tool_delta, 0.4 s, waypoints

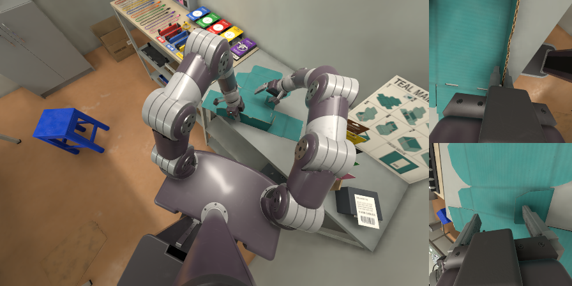R 277 652 538, -37 87 32, 88 44 -19, 94. L 130 678 410, 32 94 -13, -39 1 -92, 7. Base. Camera 711, 0 93 36, 100 0 0

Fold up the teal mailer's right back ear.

R474492463501494466500 L497501508500500500493 B500500500
